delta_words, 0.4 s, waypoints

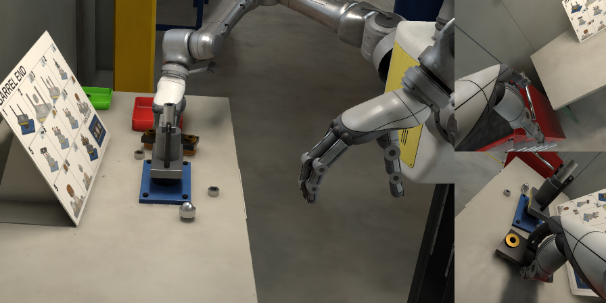R -80 719 1501, 0 100 0, -21 0 -98, 50, tips 13 16 134, 26 83 135, 7 83 135, -11 47 60. L 203 431 796, 0 100 0, 99 0 13, 104, tips 9 10 133, 25 -112 135, 7 -113 135, -11 -113 131. Base. Camera 750, 4 44 90, 100 -8 0

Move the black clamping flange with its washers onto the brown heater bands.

R right 1 tipaway 0 open 13t499492500i500508500m500508500r500499503 L right 0 B500500500
